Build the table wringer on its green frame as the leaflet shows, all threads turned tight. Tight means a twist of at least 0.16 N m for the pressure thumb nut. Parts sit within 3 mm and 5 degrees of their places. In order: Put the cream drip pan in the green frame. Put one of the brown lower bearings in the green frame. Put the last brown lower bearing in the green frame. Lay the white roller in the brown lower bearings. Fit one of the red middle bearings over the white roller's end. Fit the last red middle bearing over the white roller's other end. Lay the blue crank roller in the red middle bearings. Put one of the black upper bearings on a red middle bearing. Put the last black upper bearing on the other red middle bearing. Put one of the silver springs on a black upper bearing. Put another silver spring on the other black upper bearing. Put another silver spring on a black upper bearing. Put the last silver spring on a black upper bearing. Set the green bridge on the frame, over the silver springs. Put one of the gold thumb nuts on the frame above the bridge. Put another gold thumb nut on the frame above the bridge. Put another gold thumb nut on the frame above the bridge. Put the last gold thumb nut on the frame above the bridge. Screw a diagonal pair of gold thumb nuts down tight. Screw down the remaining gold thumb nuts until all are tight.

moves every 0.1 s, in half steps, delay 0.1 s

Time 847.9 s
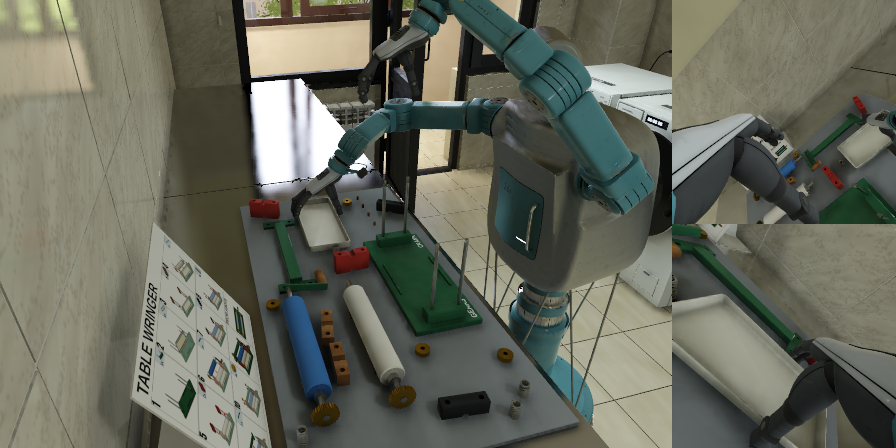C529 R488669565500600500403500476096t515490624i521618616m504619617e551619634 L530569513500600500597500525096t515512623i521394624m504394625e599556474

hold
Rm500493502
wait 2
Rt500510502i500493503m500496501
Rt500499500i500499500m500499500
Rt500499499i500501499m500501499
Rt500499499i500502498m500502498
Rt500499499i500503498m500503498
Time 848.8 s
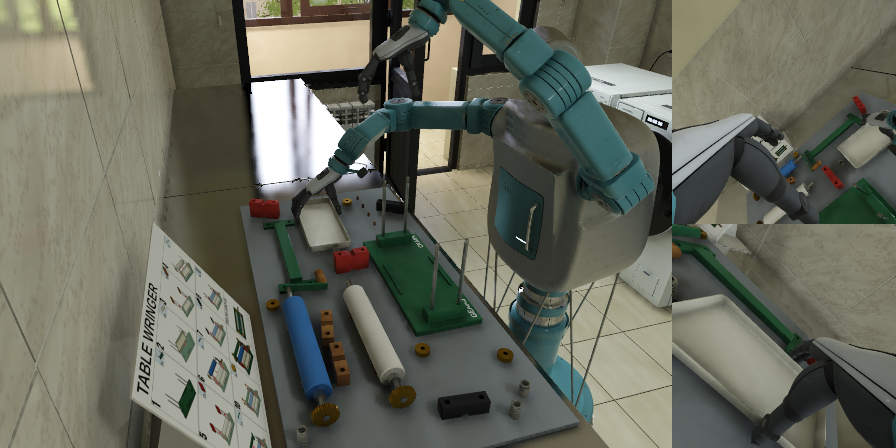C529 R488669565500600500403500476096t515493624i521617617m504617618e551619634 L530569514500600500597500525096t515512623i521394624m504394625e599556474

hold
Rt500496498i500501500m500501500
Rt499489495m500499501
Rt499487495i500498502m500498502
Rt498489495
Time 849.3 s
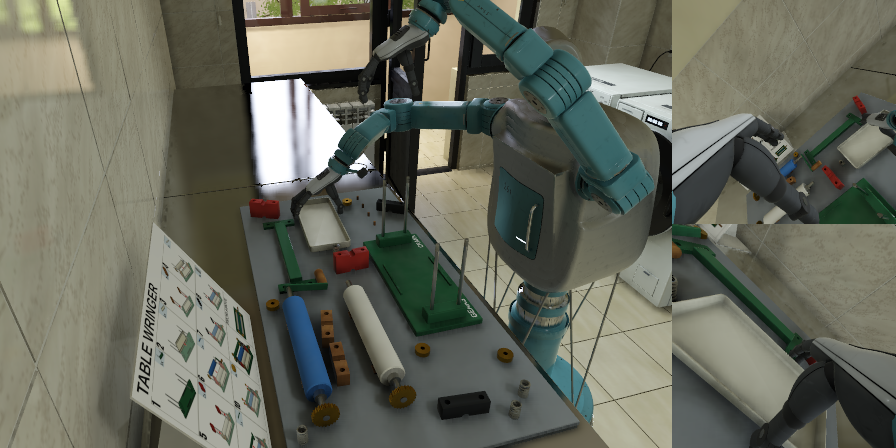C529 R488669565500600500403500476096t515486621i521620615m504619617e551619634 L530569514500600500597500525096t515512623i521394624m504394625e599556474

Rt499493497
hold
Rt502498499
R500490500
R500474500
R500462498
